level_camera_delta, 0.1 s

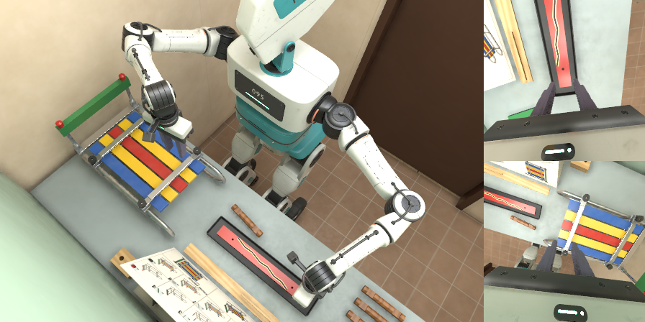R -185 922 533, 0 100 0, -87 0 49, 37. L 212 1177 163, 0 100 0, 63 0 78, 46. Base. Camera 1255, 1 88 47, 100 -2 0

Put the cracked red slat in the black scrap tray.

L500447500500500500514 B500500500
